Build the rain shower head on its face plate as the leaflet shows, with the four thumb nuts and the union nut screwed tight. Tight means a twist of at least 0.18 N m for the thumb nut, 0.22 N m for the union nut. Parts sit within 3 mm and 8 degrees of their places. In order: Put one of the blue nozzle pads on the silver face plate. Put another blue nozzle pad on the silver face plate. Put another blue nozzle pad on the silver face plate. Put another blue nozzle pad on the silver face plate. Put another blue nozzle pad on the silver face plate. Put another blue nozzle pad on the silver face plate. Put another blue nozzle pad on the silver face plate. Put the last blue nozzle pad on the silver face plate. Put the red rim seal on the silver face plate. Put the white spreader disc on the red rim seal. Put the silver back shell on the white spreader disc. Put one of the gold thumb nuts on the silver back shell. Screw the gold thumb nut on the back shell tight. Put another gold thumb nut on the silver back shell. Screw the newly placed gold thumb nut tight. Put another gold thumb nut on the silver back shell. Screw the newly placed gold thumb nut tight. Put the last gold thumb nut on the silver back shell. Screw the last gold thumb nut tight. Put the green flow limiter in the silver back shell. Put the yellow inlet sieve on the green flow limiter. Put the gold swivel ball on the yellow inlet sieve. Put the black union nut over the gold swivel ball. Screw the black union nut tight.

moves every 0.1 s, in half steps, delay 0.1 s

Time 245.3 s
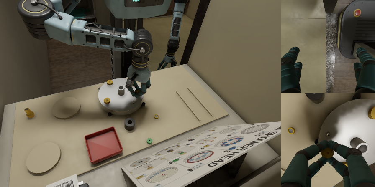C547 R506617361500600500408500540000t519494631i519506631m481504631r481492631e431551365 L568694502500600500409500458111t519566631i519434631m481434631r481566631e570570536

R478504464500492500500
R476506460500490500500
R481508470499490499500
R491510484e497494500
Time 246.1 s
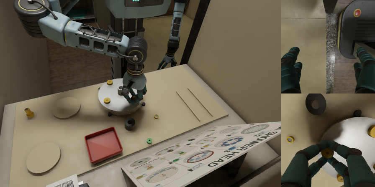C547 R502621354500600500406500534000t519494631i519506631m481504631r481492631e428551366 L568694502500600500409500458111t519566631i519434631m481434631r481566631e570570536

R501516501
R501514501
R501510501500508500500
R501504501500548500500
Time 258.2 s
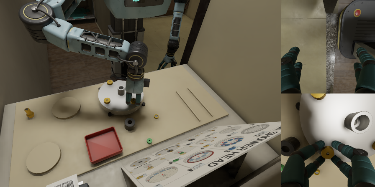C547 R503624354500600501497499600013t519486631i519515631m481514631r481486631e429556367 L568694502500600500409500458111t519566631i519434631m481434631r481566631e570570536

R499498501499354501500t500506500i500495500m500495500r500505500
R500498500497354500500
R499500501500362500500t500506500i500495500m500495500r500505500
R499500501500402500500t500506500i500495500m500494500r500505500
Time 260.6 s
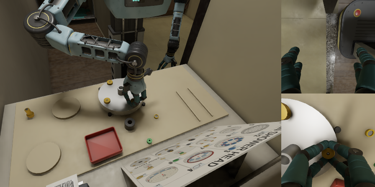C547 R503624354500600501566500425000t519496631i519507631m481506631r481494631e428562370 L568694502500600500409500458111t519566631i519434631m481434631r481566631e570570536

R499498501500646500500
R499498501500646500500e500516508
R499498501500648500500
R499498501500648500500
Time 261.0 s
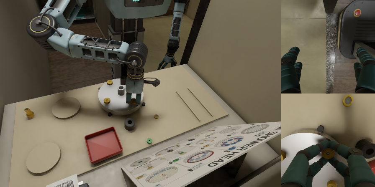C547 R503624354500600501484501401000t519495631i519507631m481506631r481494631e428566372 L568694502500600500409500458111t519566631i519434631m481434631r481566631e570570536

R500498503500646500500
R500498503500646500500e502520510
R499498501499638501500t499509496i500487494r500513494
R499498501499598501500t499505498i500491496m500492496r500508496
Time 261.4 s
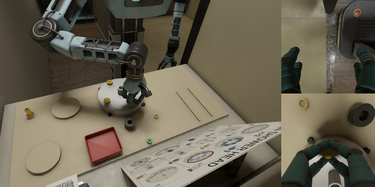C547 R503624354501600500414501450000t519496631i519507631m481506631r481494631e429569374 L568694502500600500409500458111t519566631i519434631m481434631r481566631e570570536

R499496501499552501500t499497499i500500498m500501498r500499498
Rt499491500i500506500m500507500r500493500
Ri500507500m500507500r500492500
Rt500493501i500507501m500507501r500493501
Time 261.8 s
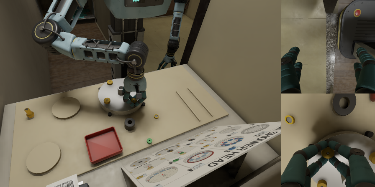C547 R503624354500600500402500480004t519490631i519510631m481510631r481490631e429571374 L568694502500600500409500458111t519566631i519434631m481434631r481566631e570570536

Rt500497500i500503500m500504500
Rt500499500i500501500m500501500r500499500
R499500501500492500500
R499500501500450500500t500501500
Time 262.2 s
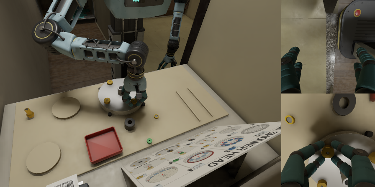C547 R503624354500600500402500480012t518485631i519514631m481514631r481486631e429571374 L568694502500600500409500458111t519566631i519434631m481434631r481566631e570570536

R499500501500404500500
R500500500500370500500
R500498500500358500500e495474488
R500498500500354500500
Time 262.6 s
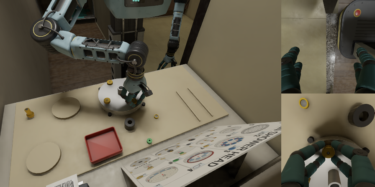C547 R503624354500600500428500431012t518486631i519514631m481514631r481486631e429569373 L568694502500600500409500458111t519566631i519434631m481434631r481566631e570570536

R499498501501354499500
R499500501501354499500
R499500501500354500500
R499500501500352500500
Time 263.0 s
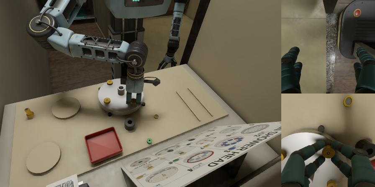C547 R503624354501600500507500400012t518486631i519514631m481514631r481486631e428565372 L568694502500600500409500458111t519566631i519434631m481434631r481566631e570570536

R500498500500352500500e499478489
R500498500500354500500
R500498500500354500500
R499498501500354500500
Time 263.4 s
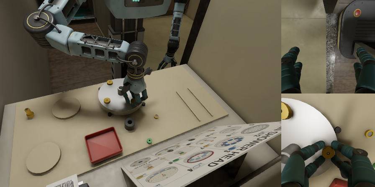C547 R503624354500600500582500442012t518486631i519514631m481514631r481486631e428562370 L568694502500600500409500458111t519566631i519434631m481434631r481566631e570571536

R499500501500354500500
R499500501500354500500e502480491
R499500501500354500500
R500498500500354500500
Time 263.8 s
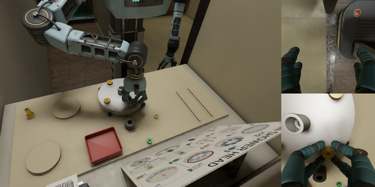C547 R503624354500600501596500526012t518486631i519514631m481514631r481486631e428560369 L568694502500600500409500458111t519566631i519434631m481434631r481566631e570570537

R500498500500354500500
R499500501499352501500
R499500501500352500500
R499498501500354500500e502484494
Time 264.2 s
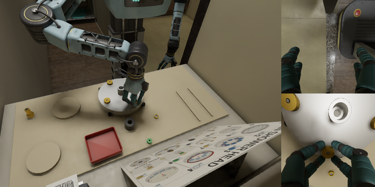C547 R503624354500600500541500591012t518486631i519514631m481514631r481486631e429557368 L568694502500600500409500458111t519566631i519434631m481434631r481566631e570570536

R499498501500354500500
R500498500499354499500
R499500501499354499500t500505500i500495500m500495500r500505500
R500498500499354499500
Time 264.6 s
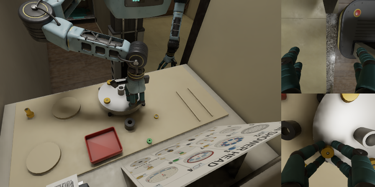C547 R503624354500600500455500589011t518486631i519514631m481514631r481486631e429555367 L568694502500600500409500458111t519566631i519434631m481434631r481566631e570570536

R499500501500362500500t500506500i500495500m500495500r500505500e502484494
R499500501500402500500t500506500i500495500m500495500r500505500
R499502501500456500500i500495500m500495500r500505500
R500500503500532500500t500501500i500497500m500499500r500503500
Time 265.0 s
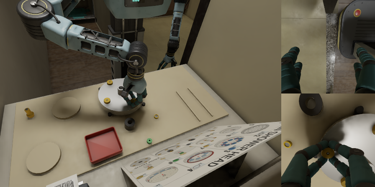C547 R503624354500600500407500537000t519494631i519508631m481508631r481492631e429552366 L568694502500600500409500458111t519566631i519434631m481434631r481566631e570571536

R499500501500592500500t500503498i500495498m500495498r500505498
R499500501500630500500t500507496i500490495m500490495r500509495
R499500501500644500500t500511495i500486493m500485493r500513493
R499500501500646500500e500510503
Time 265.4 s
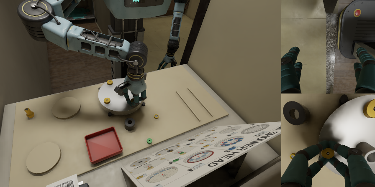C547 R503624354500600500438500578000t519494631i519506631m481507631r481494630e429554366 L568694502500600500409500458111t519566631i519434631m481434631r481566631e570571537

R499500501500648500500m500487494
R499498501500648500500
R499498501500648500500
R499500501500646500500
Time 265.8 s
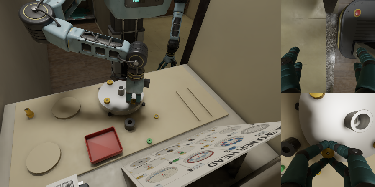C547 R503624354500600500522500598000t519495631i519506631m481503630r481497629e429556367 L568694502500600500409500458111t519566631i519434631m481434631r481566631e570571537

R499498501500646500500r500509496
R499498501500646500500e499510504
R499498501500646500500
R499500501501646499500
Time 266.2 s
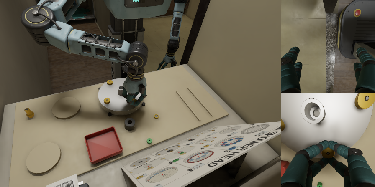C547 R503624354500600500589500546000t519495631i519506631m481504630r481497630e429559368 L568694502500600500409500458111t519566631i519434631m481434631r481566631e570571537

R499500501501646499500
R499498501501648499500
R500498503500648500500
R500498503500648500500e500512506
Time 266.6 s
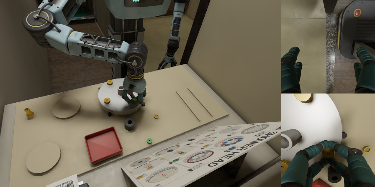C547 R503624354500600501592500460000t519495631i519506631m481504630r481497630e428561369 L568694502500600500409500458111t519566631i519434631m481434631r481566631e570570536

R500500503500646500500
R499498501500646500500
R499498501500646500500
R499498501500646500500
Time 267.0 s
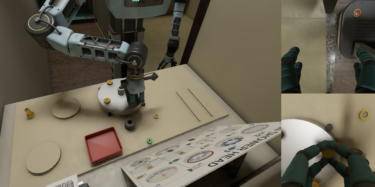C547 R503624354500600501528500404000t519495631i519506631m481504630r481497630e428564371 L568694502500600500409500458111t519566631i519434631m481434631r481566631e570570536

R499498501500646500500e500516508
R499498501500648500500
R499498501500648500500
R500498503500648500500
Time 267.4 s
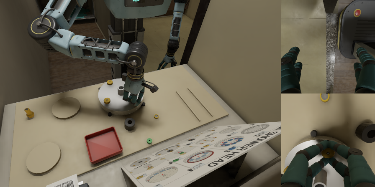C547 R503624354500600501443501418000t519495631i519506631m481504630r481497630e429567372 L568694502500600500409500458111t519566631i519434631m481434631r481566631e570570536

R499498501499638501500i500487494
R499498501499598501500t499505497i500492496m500495497r500505497
R499496501t499497500i500501499m500503500r500496500
Rt499492500i500507500m500510501r500490501
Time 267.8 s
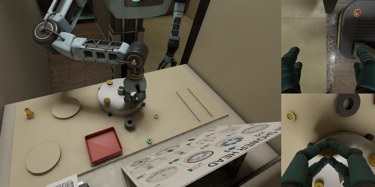C547 R503624354500600500403500477000t519494631i519506631m481504630r481497629e429571375 L568694502500600500409500458111t519566631i519434631m481434631r481566631e570570536

Rt500492500i500508500m500511501r500489502
Rt500493500i500508501m500510501r500489502
Ri500504500m500504500r500494501
R500500500t500499500i500501500m500501500r500498500
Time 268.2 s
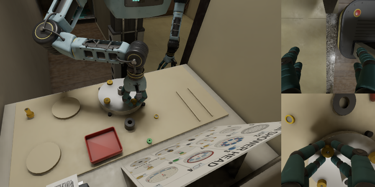C547 R503624354500600500402500480012t519486631i519514631m481514631r481486631e429572375 L568694502500600500409500458111t519566631i519434631m481434631r481566631e570570536

R500500500500492500500t500501500r500501500
R500500500499452499500i500499500e497486492
R499500501499404499500
R499500501500370500500
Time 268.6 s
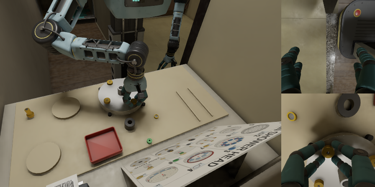C547 R503624354500600499406500465012t519486631i519514631m481515631r481485631e429571374 L568694502500600500409500458111t519566631i519434631m481434631r481566631e570570536

R499498501500358500500
R500498500500354500500
R499498501500354500500e497476489
R499500501500354500500
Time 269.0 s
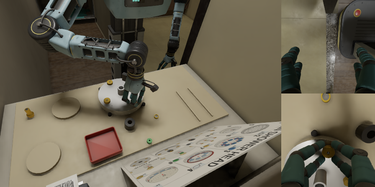C547 R503624354500600500464500407012t519486631i519514631m481515631r481486631e429567372 L568694502500600500409500458111t519566631i519434631m481434631r481566631e570571537

R499498501500354500500
R499500501500354500500
R500498500500354500500
R500500500500354500500e501478490
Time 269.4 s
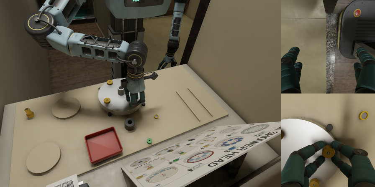C547 R503624354501600500549500413012t519486631i519514631m481515631r481486631e428564371 L568694502500600500409500458111t519566631i519434631m481434631r481566631e570570536

R500498500500354500500
R499500501500354500500
R499500501500352500500
R499500501499352501500
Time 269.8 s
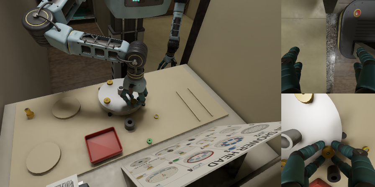C547 R503624354501600500598499483012t519486631i519514631m481515631r481486631e428561369 L568694502500600500409500458111t519566631i519434631m481434631r481566631e570570536

R500498500499354501500
R499498501499354501500
R499498501500354500500e502480491
R499500501500354500500
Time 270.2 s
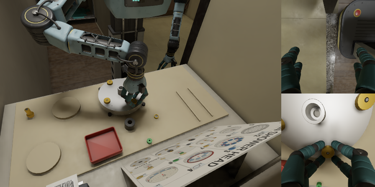C547 R503624354500600500576500565012t519486631i519514631m481515631r481486631e429558368 L568694502500600500409500458111t519566631i519434631m481434631r481566631e570570536

R500500500500354500500
R500500500500354500500
R500498500499354501500
R499498501499354501500
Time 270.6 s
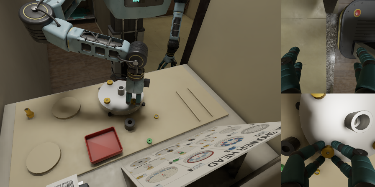C547 R503624354500600500498500600012t519486631i519514631m481515631r481486631e429556367 L568694502500600500409500458111t519566631i519434631m481434631r481566631e570571537

R499498501500352500500t500504500i500495500m500496500r500505500e502482494
R499498501500352500500
R499500501500362500500t500505500i500495500m500496500r500505500
R499500501499402499500t500505500i500495500m500496500r500505500
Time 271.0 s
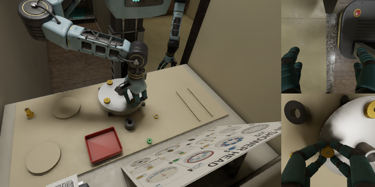C547 R503624354499600500421499562005t519490631i519510631m481512631r481490631e430553366 L568694502500600500409500458111t519566631i519434631m481434631r481566631e570570536

R499500501499458499500t500505500i500495500m500496500r500505500
R499500501500532500500t500504500i500500499m500496500r500501500
R499502501500594500500i500501499m500496500
R499500501500630500500t500502499i500495498m500498499r500505498
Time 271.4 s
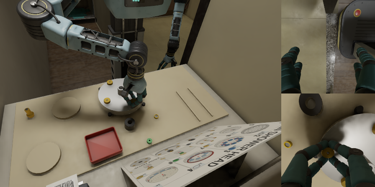C547 R503624354500600500412500547000t519493632i519509631m481508631r481492632e429552366 L568694502500600500409500458111t519566631i519434631m481434631r481566631e570570536

R499500501500644500500t500505497i500490497m500493497r500510496e500510503
R499500501500646500500t500508495i500486494m500489494r500514493
R499500501500646500500t499509496i500487494m500488494r500513494
R499500501500646500500r500512494
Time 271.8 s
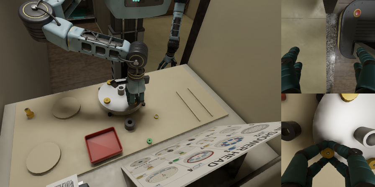C547 R503624354499600500477500597000t519496630i519504630m481507631r481495630e429555367 L568694502500600500409500458111t519566631i519434631m481434631r481566631e570570536

R500498500500646500500
R499498501501648499500e499510504
R499498501501648499500
R499498501500648500500i500489495
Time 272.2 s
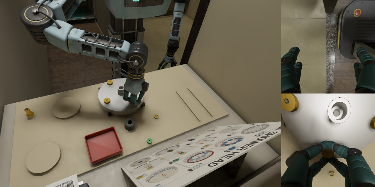C547 R503624354500600500561500579000t519496630i519504630m481507631r481495630e429557368 L568694502500600500409500458111t519566631i519434631m481434631r481566631e570570536

R499498501500646500500r500512494
R499498501500646500500
R499498501500646500500
R499498501500646500500m500488494e498512506
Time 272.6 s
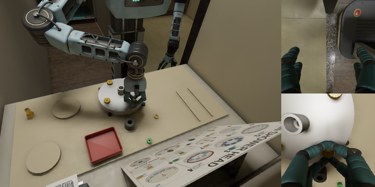C547 R503624354500600501600500503000t519496630i519504630m481507631r481496630e429560369 L568694502500600500409500458111t519566631i519434631m481434631r481566631e570570536

R499500501500646500500
R499498501500646500500
R499498501499648499500
R499498501499648499500e496514507
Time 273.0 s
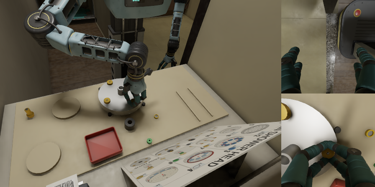C547 R503624354500600501566501425000t519496630i519504630m481507631r481496630e429562370 L568694502500600500409500458111t519566631i519434631m481434631r481566631e570570536

R499498501500648500500
R499498501500646500500
R499498501500646500500
R499498501500646500500
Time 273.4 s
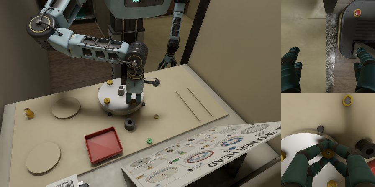C547 R503624354500600500484500401000t519496630i519504630m481507631r481496630e429565371 L568694502500600500409500458111t519566631i519434631m481434631r481566631e570570536

R500498503500646500500e501520511
R499498501500648500500t500508496
R499500501500640500500t500507497i500491496m500491496r500507497
R499498501500598500500t500507497i500493497m500492497r500505498
